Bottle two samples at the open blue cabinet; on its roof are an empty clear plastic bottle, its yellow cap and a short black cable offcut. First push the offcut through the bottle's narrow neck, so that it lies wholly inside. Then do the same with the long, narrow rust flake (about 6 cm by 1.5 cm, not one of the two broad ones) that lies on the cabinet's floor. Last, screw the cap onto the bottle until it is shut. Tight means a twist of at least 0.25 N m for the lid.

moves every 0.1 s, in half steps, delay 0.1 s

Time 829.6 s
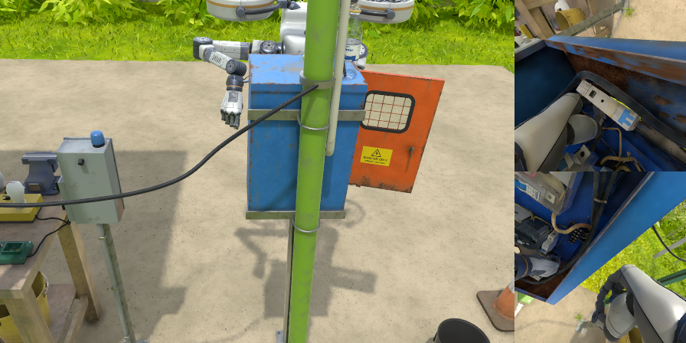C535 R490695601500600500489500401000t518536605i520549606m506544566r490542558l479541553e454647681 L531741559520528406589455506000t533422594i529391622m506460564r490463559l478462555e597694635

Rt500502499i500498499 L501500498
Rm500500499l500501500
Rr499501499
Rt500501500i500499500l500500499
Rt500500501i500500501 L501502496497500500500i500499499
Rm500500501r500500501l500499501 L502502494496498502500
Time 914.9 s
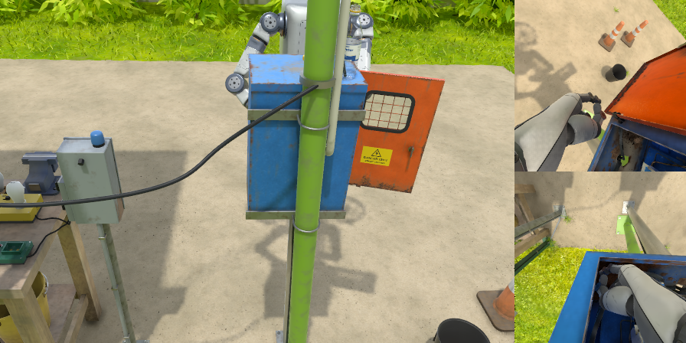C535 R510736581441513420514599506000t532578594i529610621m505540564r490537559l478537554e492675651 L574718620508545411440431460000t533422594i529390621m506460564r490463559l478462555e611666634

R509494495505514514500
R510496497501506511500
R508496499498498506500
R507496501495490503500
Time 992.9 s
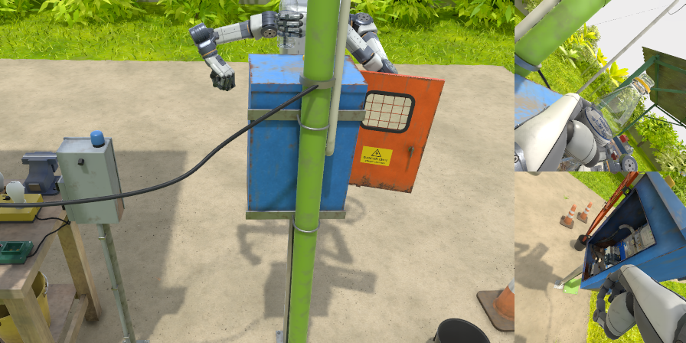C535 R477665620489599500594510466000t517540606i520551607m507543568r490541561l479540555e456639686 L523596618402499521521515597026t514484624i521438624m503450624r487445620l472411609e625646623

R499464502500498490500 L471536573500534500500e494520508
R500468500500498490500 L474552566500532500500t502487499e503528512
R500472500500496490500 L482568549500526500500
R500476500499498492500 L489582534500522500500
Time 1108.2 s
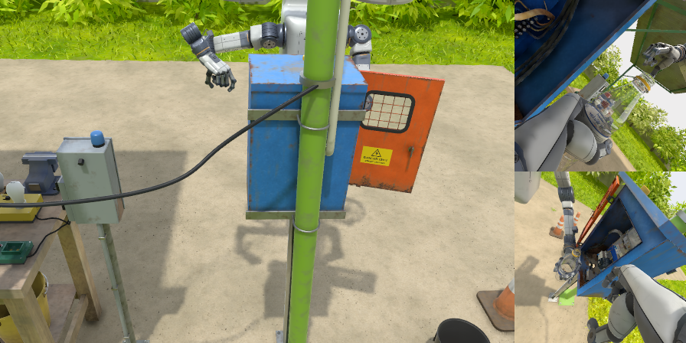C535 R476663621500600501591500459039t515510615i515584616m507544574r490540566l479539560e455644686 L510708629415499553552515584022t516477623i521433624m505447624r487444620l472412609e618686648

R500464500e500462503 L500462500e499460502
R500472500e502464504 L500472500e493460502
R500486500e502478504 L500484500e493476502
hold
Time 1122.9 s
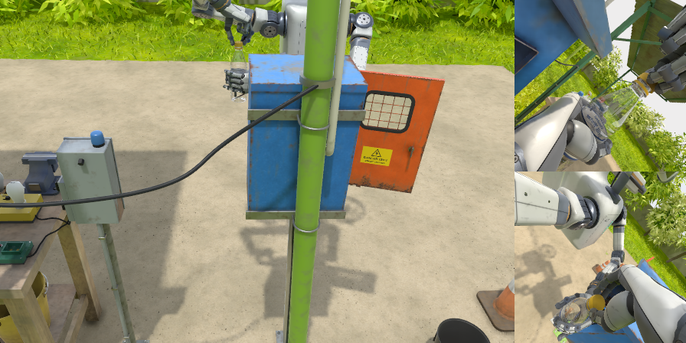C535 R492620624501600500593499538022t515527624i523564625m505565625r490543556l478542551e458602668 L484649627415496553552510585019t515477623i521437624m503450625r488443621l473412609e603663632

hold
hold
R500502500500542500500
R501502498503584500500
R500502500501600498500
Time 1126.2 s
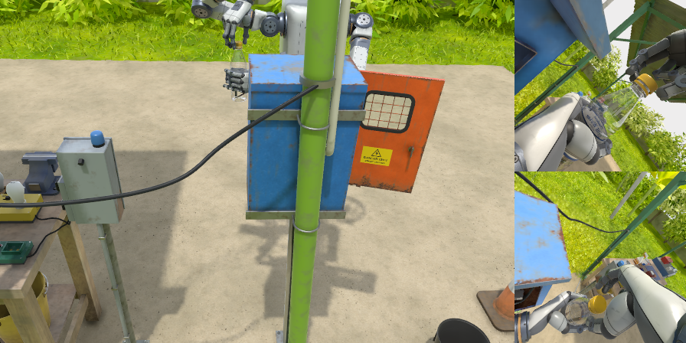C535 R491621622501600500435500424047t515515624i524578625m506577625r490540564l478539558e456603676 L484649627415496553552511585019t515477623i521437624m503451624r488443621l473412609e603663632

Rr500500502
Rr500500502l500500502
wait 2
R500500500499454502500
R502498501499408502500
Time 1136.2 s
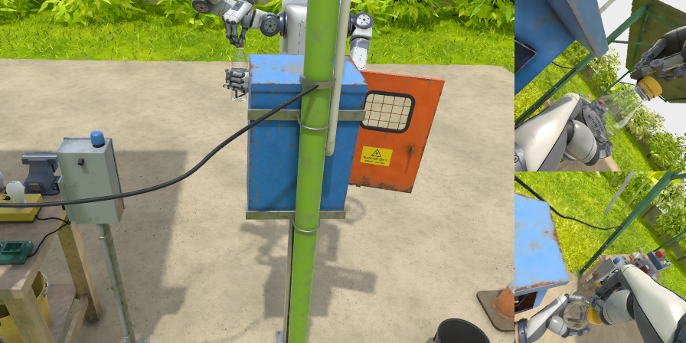C535 R491621622500600499429499429000t525545619i523553626m506550624r490544554l478543549e457599678 L484649627415496552551514585020t514480623i521439624m504451624r488443621l472407608e603664634

Rt495519491i497483492m499487492r500499503
R500500500500500500500t496520490i496482492m499486492r500499502l501499501 L500500500500498500500
Rm499487492
Rr500500499
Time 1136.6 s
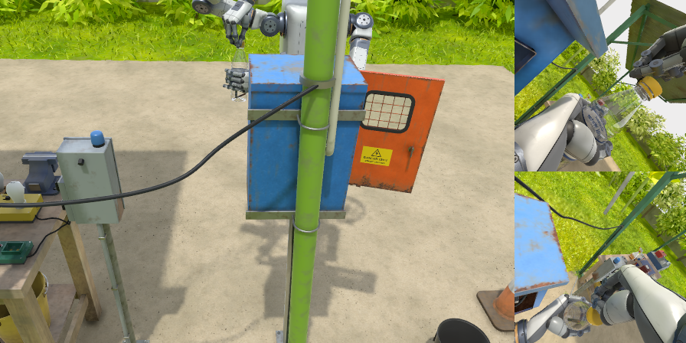C535 R491621622500600499429499430000t522548619i528552626m505545622r490543557l478542552e457599677 L484649627414496551550516585020t516480623i521438624m504451624r488443621l473407608e603666635

Rt501516492 L500502497
Rt502514493m499491494
Rt501510495i494490496m499494496
Rt499493502i497502500m500508501r500498502l500500502
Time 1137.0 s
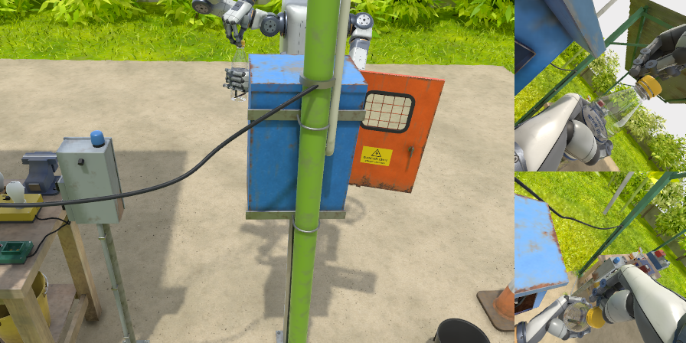C535 R491621622500600499429499430000t517553617i526547624m506545622r490543556l478542551e457599677 L484649627414496551550516585020t516479623i521438624m504451624r488443621l472408608e603666635

Rt497471506i499521503m501524504r500498506l501497504
Rt496464506i498529502m500529505r500497507l501498508
Rt497461507i500526502m500528505r500499507
Rt497467504i499515500m499516501l500500504
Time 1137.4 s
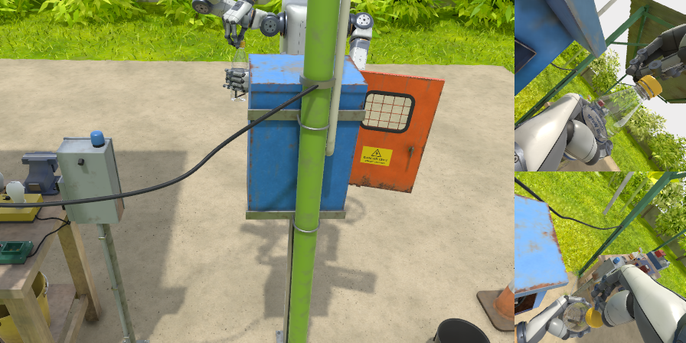C535 R491621621500600499428499430023t517536620i525574627m507572626r490540563l479539558e457599678 L484649628414497551550517585020t514480623i521439624m504451624r488443621l473406608e603666635

Rt497469503i499505499r500500502 Li500499500l499501500
Rt496468502r500500501 Lt504484498l498501500
Rt496468501m500501499 Li500501499m500501499
Rt496469501i499500499m500500499
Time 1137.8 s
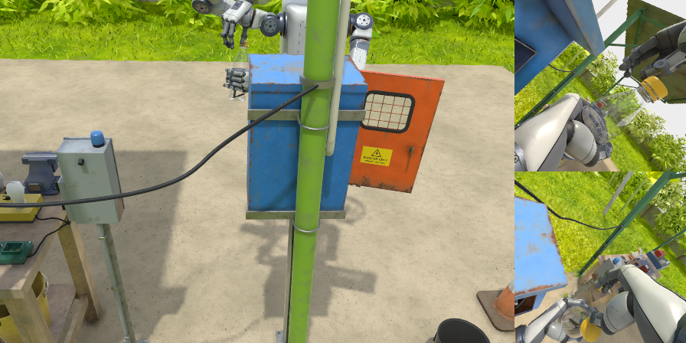C535 R490620621500600498428499430040t517524622i525579626m506579626r490540565l479539559e457598678 L485649628414496550549519585022t514482623i521438624m504452624r488443621l474405607e603667636

Rt496471500 Lt505482498
Rt495473499 Li500501500l496503501
hold
Rt495475498 Lt505481498
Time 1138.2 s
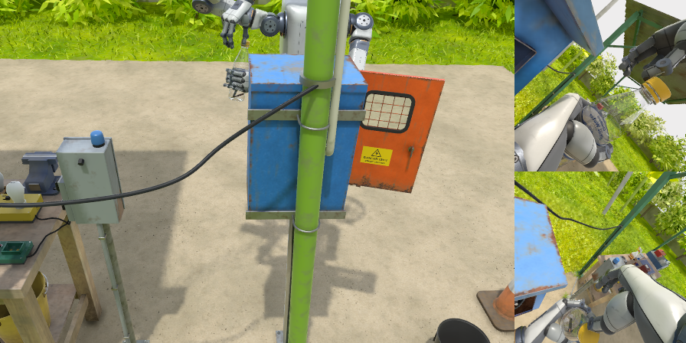C535 R490620621500600498428499430048t517516624i524579626m506579625r490540566l479539559e458598677 L485649628413496550548520585022t514483623i521440623m504452624r488443621l474405607e603668637

Rt494475498
Ll496503501
Lt506481498
Rt495478498 Ll495503501
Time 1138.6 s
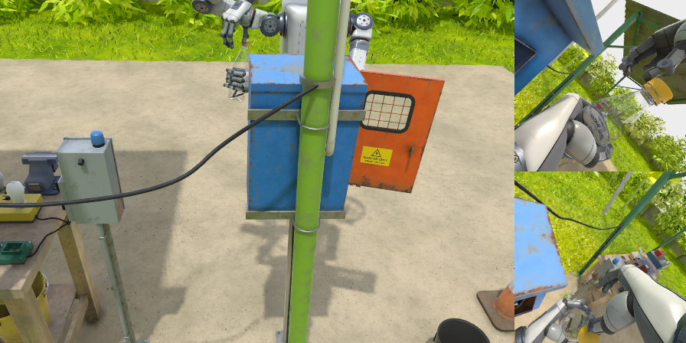C535 R490620621500600498428499430049t516515624i524579626m506579625r490540566l479539559e458598677 L485649628413496550548520585022t515483623i521441623m504452624r488443621l474405607e603668637

Rt495479498
Rt496481498
Rt496483498
Rt496485498
Rt496486498 Ll496503501
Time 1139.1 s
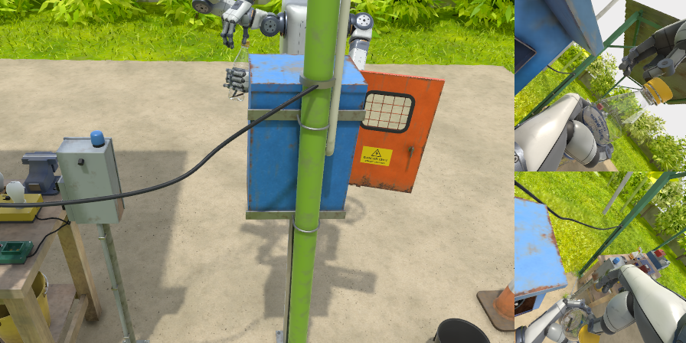C535 R490620621500600499428499430047t516518623i524579626m506579625r490540566l479539559e458598677 L484649628413496550548520585022t515483623i521441623m504452624r488443621l473405607e603668637

Rt496486499
Rt496485499
hold
R502506504
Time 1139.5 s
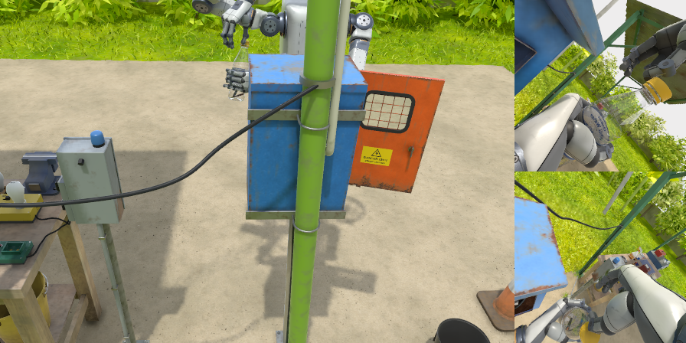C535 R491620621500600499428499430043t516521621i524579626m506579625r490540566l479539559e458598678 L484649628413496550548519585022t515483623i521441623m504452624r488443621l473405607e603667636

R497506500 Ll497503501
R494506495
R491504493e499500507 Ll497503501
R487504490e499500507 Ll497503501
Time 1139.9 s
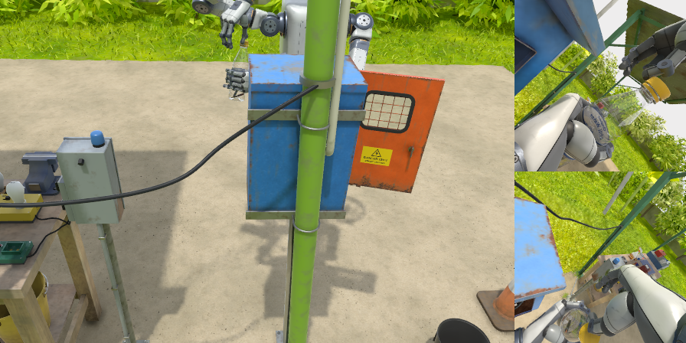C535 R489620620500600499428500430047t516517621i524579626m506579625r490540566l479539559e457598678 L484649628414496550549518585021t516482623i521441623m504452624r488443621l472406608e603667636

R486502489e499504504 Ll498503501
R487502487t495488500e500502503 Lt503483498l499503501
R487498487e500498503 Lt502483498l499503501
R487492490t495492500e502494504 Lt501484498l500503501
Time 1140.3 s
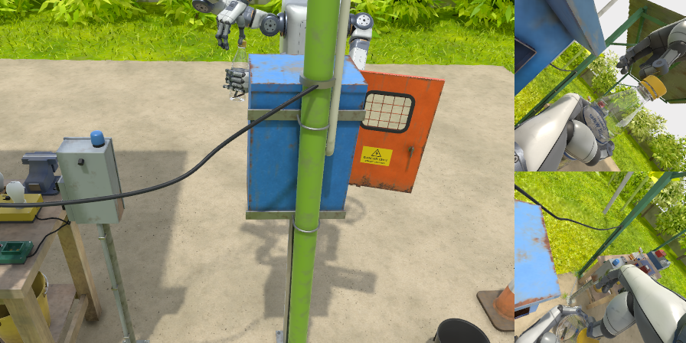C535 R485620616500600500428500430054t516510622i524579626m506579625r490540566l479539559e458598679 L484649628414497550549516585020t519480623i521440623m504451624r488443621l471408608e603666635

R492486494t495494500 Lt500484498
R497486498t496496500 Lt499485498i500501500m501503499l501502501
Rt497498500 Lt498486498i500502500
Rt499500500 Lt497486498i500503499
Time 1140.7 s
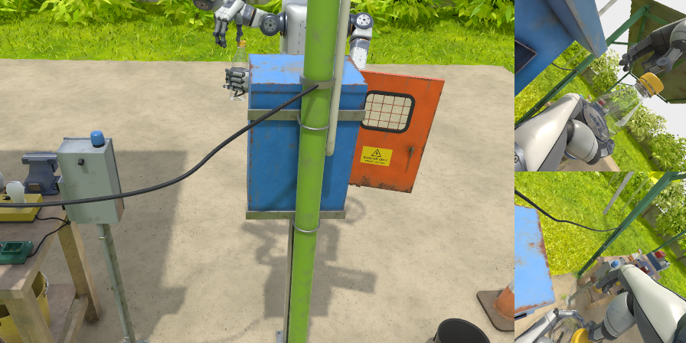C535 R484618616500600500429500430057t512507622i524579626m506579625r490540566l479539559e458596679 L484649627414496551550515585019t519479623i521439624m504450624r488443621l471409609e603665634

R500500500t500501500 Ll501502501
Rt500502500
Rt501502501
Rt501503501 Lt496487498i500502500l502502501
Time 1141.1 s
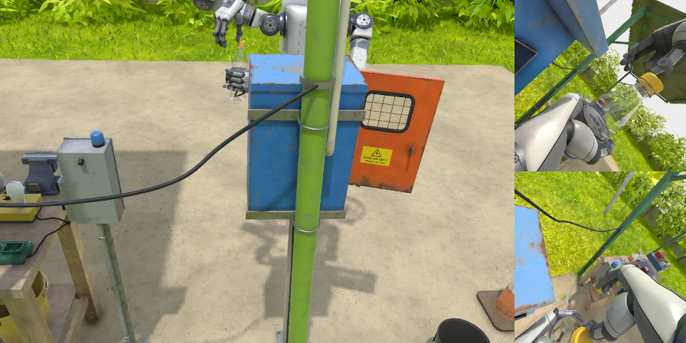C535 R484618616500600499429500430054t512510622i524579626m506579625r490540566l479539559e458596679 L484649627414496551550514585019t519479624i521440623m504451624r488443621l471410609e603665634

Rt502504501 L500500500500502500500
R495492496t502504501
R486478492500498500500t502503501e501500493
R475470490500490500500t501502501
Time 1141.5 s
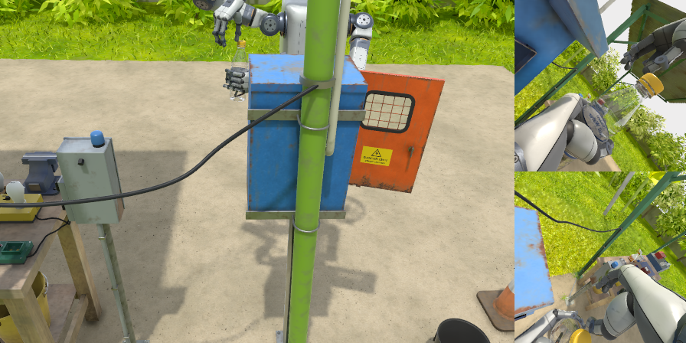C535 R482614614500600500430500428050t515514624i524579626m506579625r490540566l479539559e458596679 L484649627414496552551514585019t517479624i521439623m504450624r488443621l473410609e603664634

R463472489499480502500
R457480490499470502500e490528510 Lt496487498i500503499m500503499l502502501
R459492491499466502500e489534511
R461500492499464502500 L506494505501502498500
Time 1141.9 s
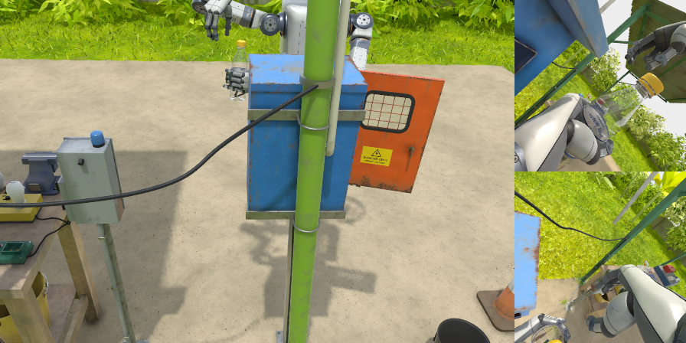C535 R475611612500600499445500416049t515515624i524579626m506579625r490540566l479539559e456602680 L484649627414496552551514585019t517479624i521440623m504450625r488443621l473409609e603664634

R462504493500464503500 L520484510504502498500
R464504494500464503500 L535474517505504497500
R464504497499464502500 L546464523505506497500t495487498l502501500
R464504497500464500500 L552450528507506495500
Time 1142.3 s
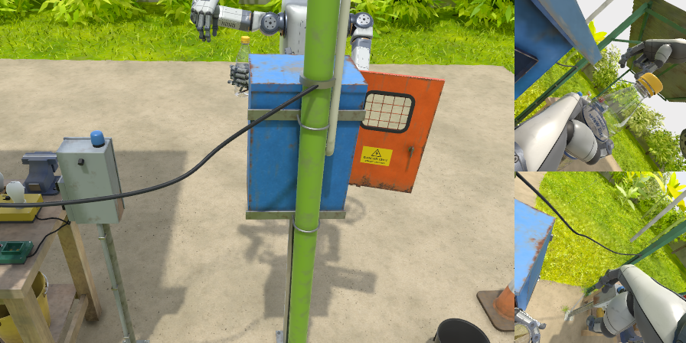C535 R465612611501600499474500403049t515515624i524579626m506579625r490540566l479539559e454613677 L493642632416497554554509584019t517479624i521440623m504450625r488443621l473410609e610662631

R464504494502464501500 L559436528509506495500
R462504493500464503500 L559422526507502495500
R464506494500464503500 L552412518504498498500
R472504496499472502500 L543406510503496500500t494486497l502500500e521458476
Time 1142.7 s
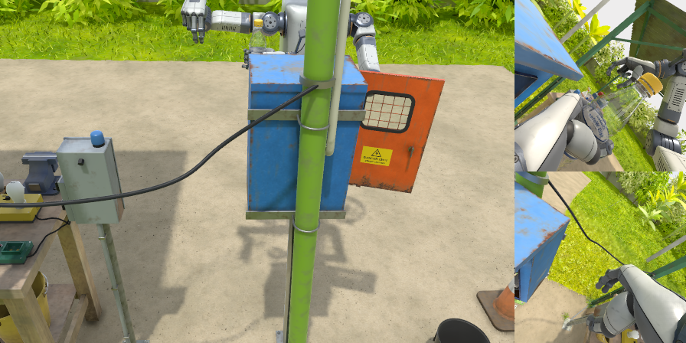C535 R458613610501600501498501400049t515515624i524579626m506579625r490540566l479539559e454616676 L504627636416497555554503584019t517479624i521440623m504450625r488443621l473410609e619656627

R486502499499486502500 L535404504500494500500e511448473
L530404501500492500500e501448476
L528408499502490501500e500446477
L524418501502492501500e498448480
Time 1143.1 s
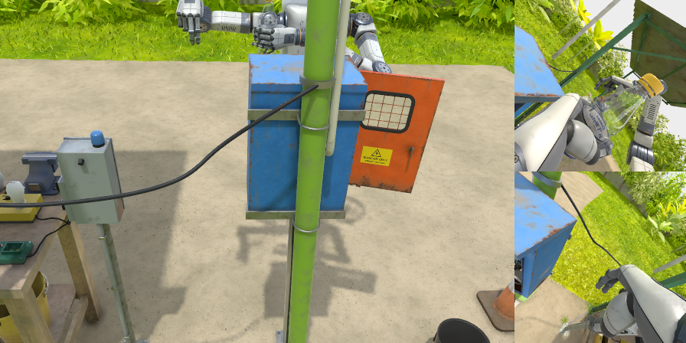C535 R457613610500600500504500400049t515515624i524579626m506579625r490540566l479539559e454616676 L511605637412497548548503588018t516478623i521440623m504450625r488443621l473408608e621645621

L520434500500494500500e498454486
L513454500e499468492
L506480499499498502500e500486497
hold
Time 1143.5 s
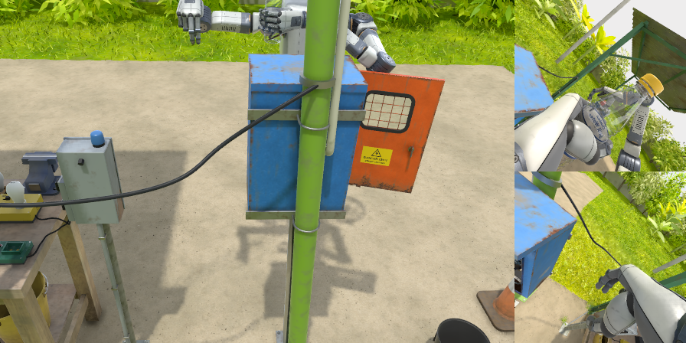C535 R457613610500600500504500400049t515515624i524579626m506579625r490540566l479539559e454616676 L514597637411497546546503589018t516478623i521440623m504450625r488443621l473408608e621637619

hold
L511496473500490500500
L524490443500478500500
L533486422501470498500
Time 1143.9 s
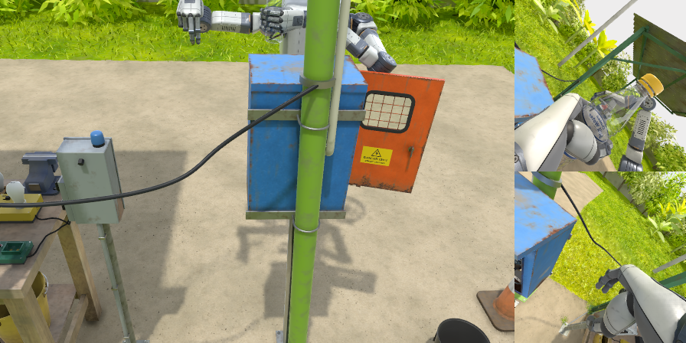C535 R456613610500600500504500400049t515515624i524579626m506579625r490540566l479539559e454616676 L516596631408497539539503592018t516478623i521440623m504450625r488443621l473408608e623638620

L538484413500468500500e529488502
L537482410500466500500
L538484413500466500500
L543486412500466500500
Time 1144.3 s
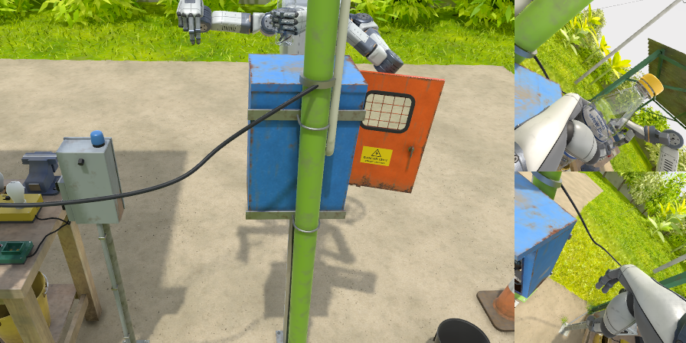C535 R457613610500600500504500400049t515515624i524579626m506579625r490540566l479539559e454616676 L524592611401497515515503599018t516478623i521440623m504450625r488443621l473408608e629636620

L548490413501468498500e525490504
L552492417501470498500e526488505
L556492419500472500500e529494508
L560496423500474500500e533498510
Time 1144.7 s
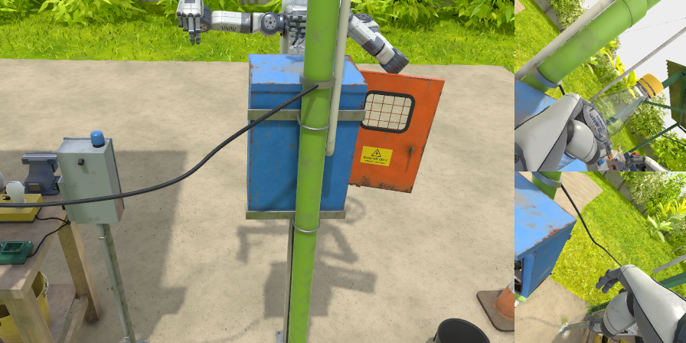C535 R457613610500600500504500400049t515515624i524579626m506579625r490540566l479539559e454616676 L535589591400497492492503600018t516478623i521440623m504450625r488443621l473408608e634634621

L564500425500474500500e534500511
L567500428500476500500e529502512
L569500427498476499500t495488498i500503499e530504513
L571502429498478499500e526500513
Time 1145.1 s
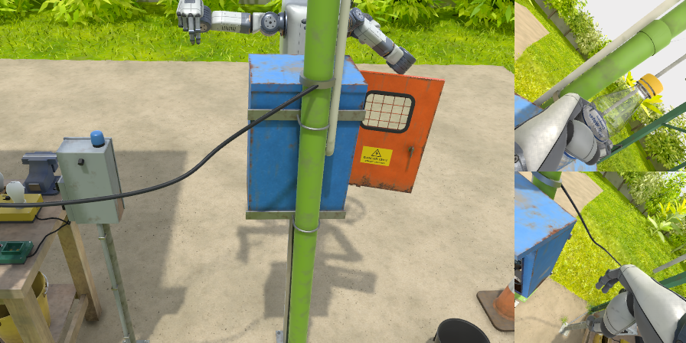C535 R457613610500600500504500400049t515515624i524579626m506579625r490540566l479539559e454616676 L550589574404497474474503596018t516478623i521440623m504450625r488443621l473408608e641634624

L569502432500478500500e524500511
L561504438500480500500
R500500500 L551508448501484498500
L534520463501488498500
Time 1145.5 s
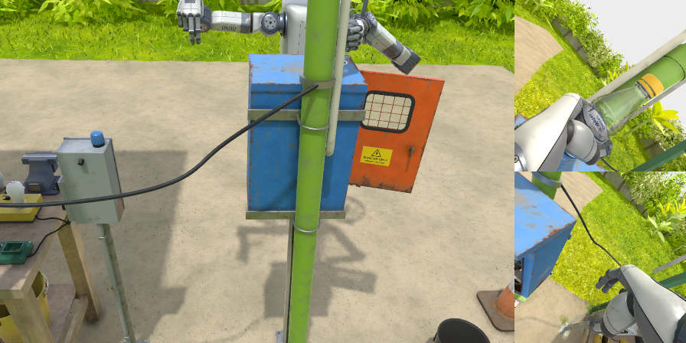C535 R457613610500600500504500400049t515515624i524579626m506579625r490540566l479539559e454616676 L565590559409498459459503591018t516479623i521441623m504450625r488443621l473408608e646634626

L520530478500492500500
L511532489
L507526495
L501516498
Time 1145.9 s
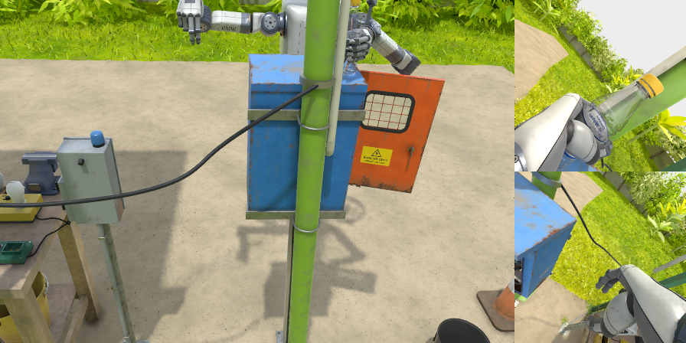C535 R457613610500600500504500400049t515515624i524579626m506579625r490540566l479539559e454616676 L567597556410497457457503590018t515479623i521441623m504450625r488443621l473408608e647639628

hold
L499500502
hold
hold
L500504500
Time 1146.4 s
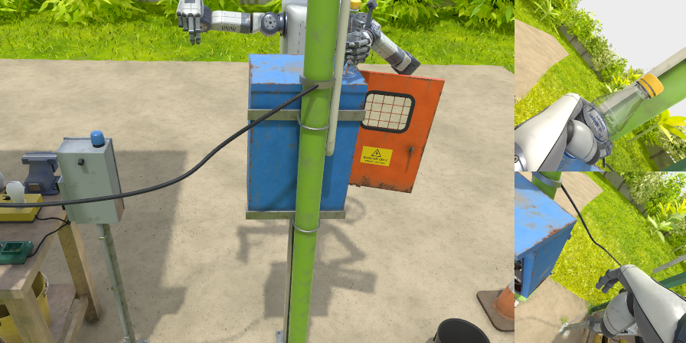C535 R457613610500600500504500400049t515515624i524579626m506579625r490540566l479539559e454616676 L567597556410497457457504590018t515479623i521441623m504450625r488443621l473408608e647639628

L500510500
L500512500
L500510500
L500508500
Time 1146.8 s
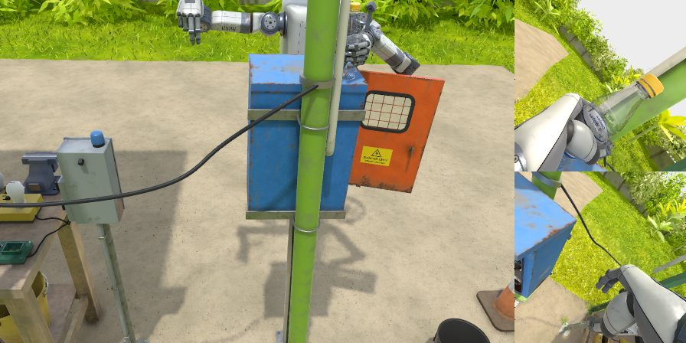C535 R457613610500600500504500400049t515515624i524579626m506579625r490540566l479539559e454616676 L567599556410497457457503590018t515479623i521441623m504450625r488443621l473408608e647641629

L500506500
L500508500
L498510499
L500510497
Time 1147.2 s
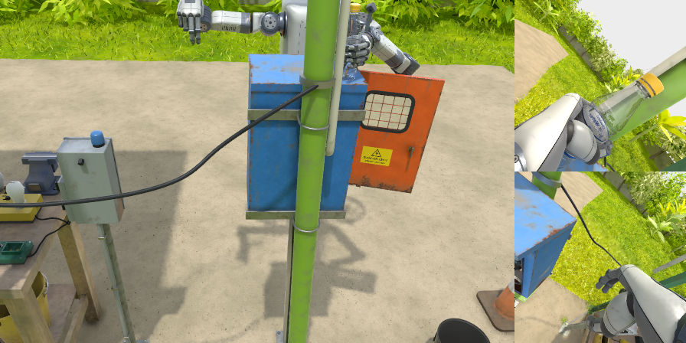C535 R457613610500600500504500400049t515515624i524579626m506579625r490540566l479539559e454616676 L567599556410497457457504590018t516478623i521440623m504450625r488443621l473408608e647641629

hold
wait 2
Lt498494499i500502499m500502499l501501500
Lt501500500i500501500m500501500l500499500
Lt500502500i500498500m500498500r500498500l500498499
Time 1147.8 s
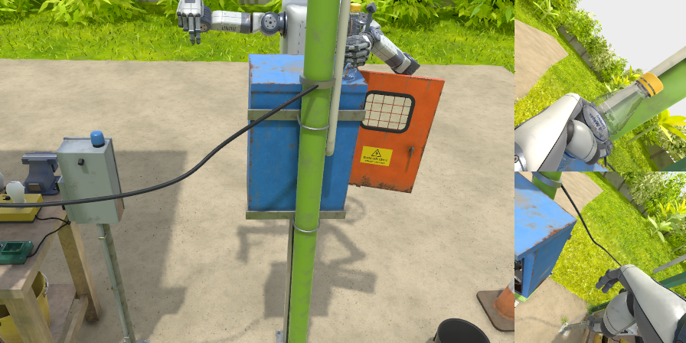C535 R457613610500600500504500400049t515515624i524579626m506579625r490540566l479539559e454616676 L567600556410497457457504590020t516480623i521441622m504450625r488443621l473409609e647641629

Lt499503500i500495501m500495500r500495500
Lt498509501i500487502m500482500r500482501l500491496
Lt498523500i500471502m500460499r499469501l499485492
Lt499534496i500461501m500456500r499468502l499485492
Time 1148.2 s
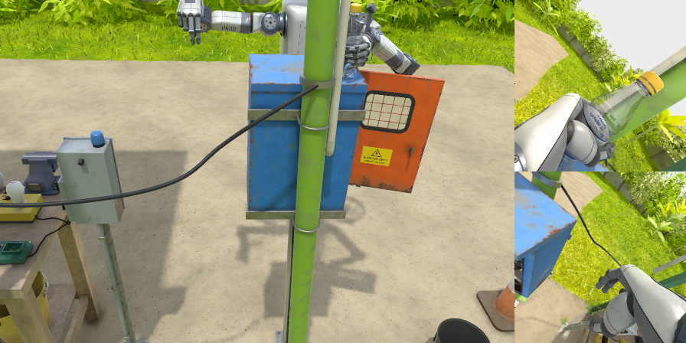C535 R457613610500600500504500400049t515515624i524579626m506579625r490540566l479539559e454616676 L567600556410498457457504590037t516487624i521432624m504439625r488433622l473405607e647642629

Lt500527496i500470500m500468500r500478501l499490495
Lt500511499i500486500m500482500r500482499l499497498
Lt500499501i500497500m500493500
hold
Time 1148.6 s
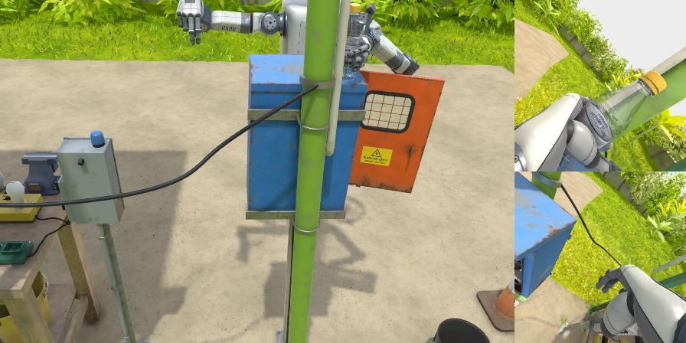C535 R457613610500600500504500400049t515515624i524579626m506579625r490540566l479539559e454616676 L567601556410497457457504590096t515516622i521396625m504399626r488401623l472395601e647642629

hold
hold
hold
L511498506l500501501e513492505
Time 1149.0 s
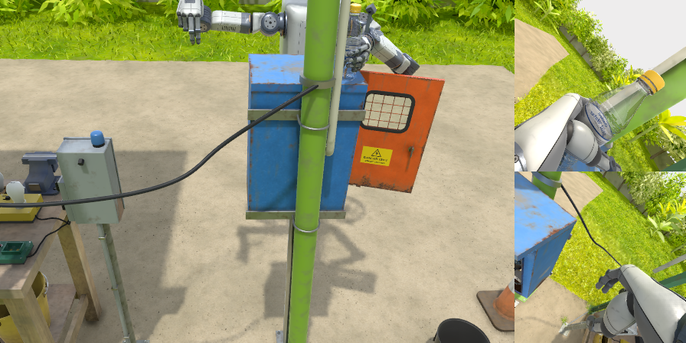C535 R457613610500600500504500400049t515515624i524579626m506579625r490540566l479539559e454616676 L567601556410497457457503590096t515513623i521397625m504397625r487397622l472395602e647642629

L523496510l500502501
L535494517l500502502
L544494522
L554492525t500498501l500502501
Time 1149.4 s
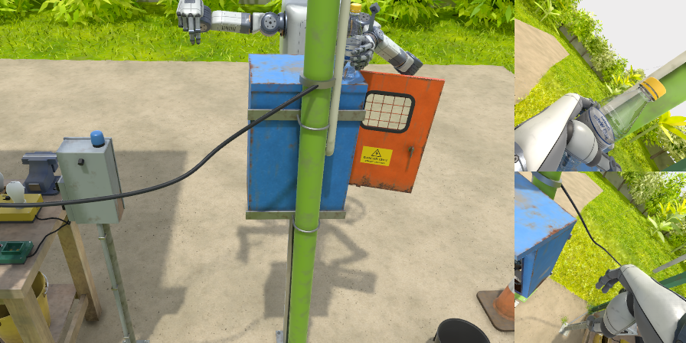C535 R457613610500600500504500400049t515515624i524579626m506579625r490540566l479539559e454616676 L573600559410497457457503590096t515513623i521397625m504397625r487397622l472397603e654640633

L561490530t500497501l500501500
L567490532e558480553
L567490532l500501501e558474558
L562490528
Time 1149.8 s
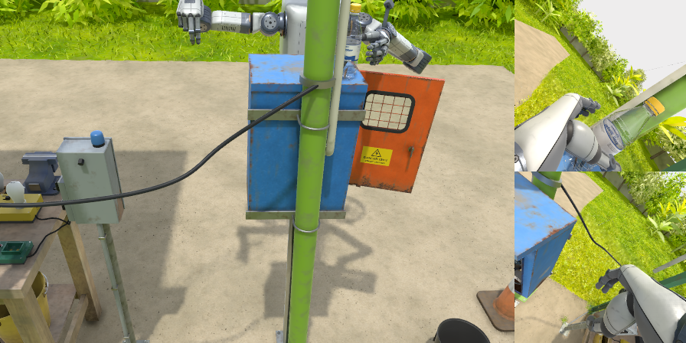C535 R457613610500600500504500400049t515515624i524579626m506579625r490540566l479539559e454616676 L588598566410497457457503590096t515510624i521397625m504397625r487397622l472398603e666637645

L550492524
L529494515l500499499
hold
hold
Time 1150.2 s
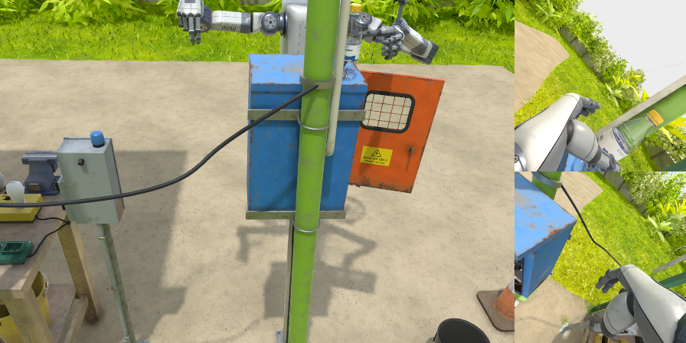C535 R457613610500600500504500400049t515515624i524579626m506579625r490540566l479539559e454616676 L595596570410497457457503590096t515510624i521397625m504397625r487397622l472400605e671634652

hold
hold
hold
hold
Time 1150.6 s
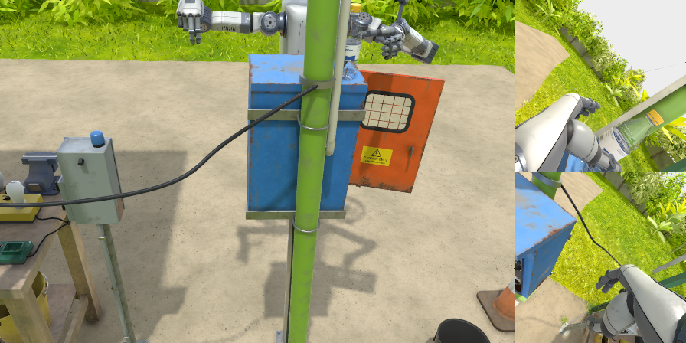C535 R457613610500600500504500400049t515515624i524579626m506579625r490540566l479539559e454616676 L595596570410497457457503590096t515510624i521397625m504397625r487397622l473401605e671634651

hold
hold
hold
hold
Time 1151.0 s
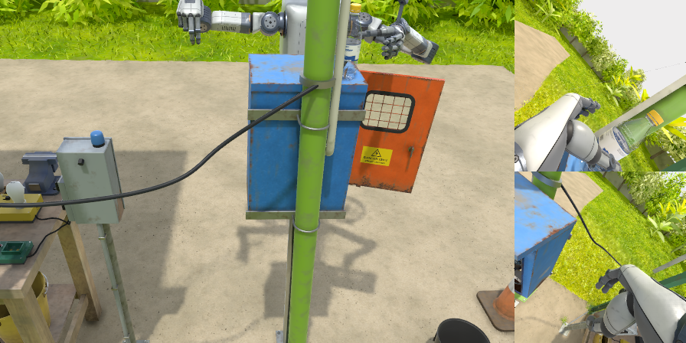C535 R457613610500600500504500400049t515515624i524579626m506579625r490540566l479539559e454616676 L595597570410497457457503590096t515510624i521397625m504397625r487397622l473401605e671634651

hold
hold
hold
hold
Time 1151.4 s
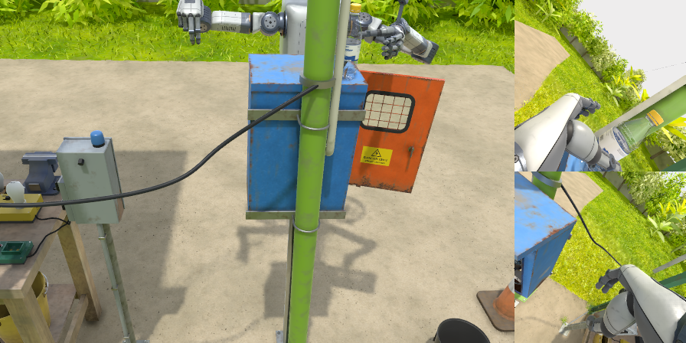C535 R457613610500600500504500400049t515515624i524579626m506579625r490540566l479539559e454616676 L595596570410497457457503590096t515510624i521397625m504397625r487397622l473401605e671634651

done
